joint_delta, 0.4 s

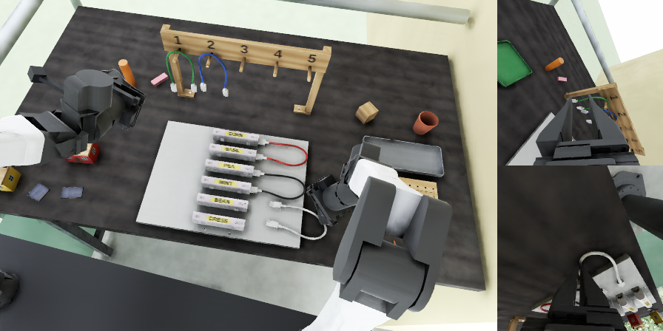R joints -8 27 114 38 71 -56, 383 -323 5, 7 32 -95, -76 63 16, 3. L joints 24 5 126 -10 115 -99, 518 215 213, 88 7 -46, 46 -36 81, 30. Camera 99 -177 781, 45 8 -89, 23 -97 3

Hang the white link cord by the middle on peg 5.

R532431539480537495497
